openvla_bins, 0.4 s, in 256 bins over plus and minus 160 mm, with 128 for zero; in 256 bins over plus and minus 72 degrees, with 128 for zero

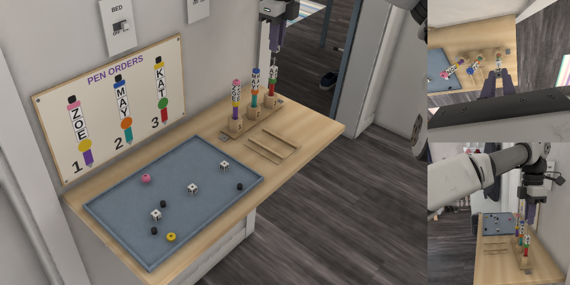R 160 -252 1023, 1 77 64, 64 -50 59, 15. Camera 670, -1 -76 -65

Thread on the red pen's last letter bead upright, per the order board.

128 136 134 128 128 128 0
